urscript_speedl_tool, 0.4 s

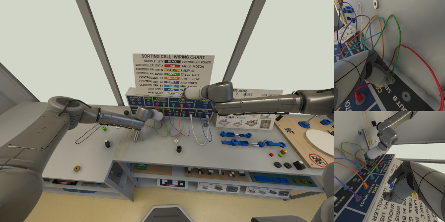R 130 410 547, 2 64 77, -100 -2 5, 16, tips 15 28 134, 16 74 136, 7 47 80, -11 43 71. L -84 632 608, -18 56 81, -91 -41 8, 0, tips 17 -40 135, 17 -61 136, 7 -49 67, -11 -47 60. Base. Camera 1499, 0 70 72, 100 0 0

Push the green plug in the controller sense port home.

speedl(in_tool([0.000, 0.000, 0.000, 0.00, 0.00, 0.00]), a=5) # right
rq_move(214) # right
set_thumb([0.000, 0.000, 0.000]) # right
set_index([0.000, 0.000, 0.000]) # right
set_middle([0.000, 0.000, 0.000]) # right
set_ring([0.000, 0.000, 0.000]) # right
speedl(in_tool([-0.002, 0.002, 0.006, 0.00, 0.00, 0.00]), a=5) # left
rq_move(255) # left
set_thumb([0.005, -0.034, -0.020]) # left
set_index([0.007, 0.033, -0.021]) # left
set_middle([0.000, 0.000, 0.000]) # left
set_ring([0.000, 0.000, 0.000]) # left
set_base([0.000, 0.000, 0.000])
